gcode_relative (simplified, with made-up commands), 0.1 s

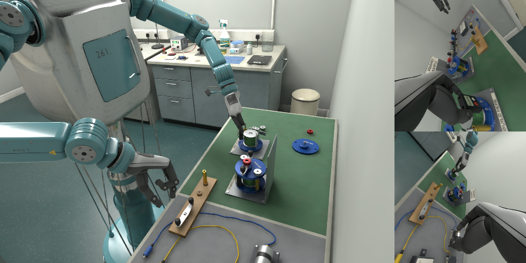R 459 -303 210, 31 -14 -94, 42 91 0, 12, tips 15 28 124, 15 65 126, 7 44 74. L 482 201 106, 27 14 -95, -49 87 -1, 21, tips 15 -21 124, 15 -69 125, 7 -45 63. Base. Camera 749 -643 656, -41 74 -53, 90 43 -9

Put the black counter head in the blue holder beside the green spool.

T2 G91 G1 X0.1 Y0.1 Z-2.1 A0.0 B0.0 C0.0 S5.1
